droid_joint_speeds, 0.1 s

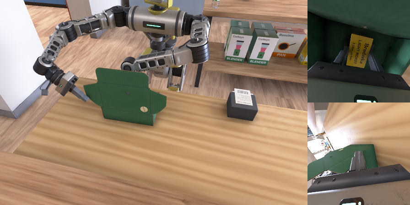R joints 84 43 -87 64 -45 73 -168, 555 -170 138, 0 76 -65, 0 -65 -76, 0. L joints 95 11 -107 91 -93 74 -92, 447 -7 48, 14 2 -99, 12 -99 0, 58. Torso joints 357. Base. Camera 1070 308 711, -69 -22 -68, -31 95 0

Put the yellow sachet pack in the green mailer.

[0.00, 0.00, 0.00, 0.00, 0.00, 0.00, 0.00, 1.00, 0.00, 0.00, 0.00, 0.00, 0.00, 0.00, 0.00, 0.31, 0.000, 0.000, 0.000, 0.00]
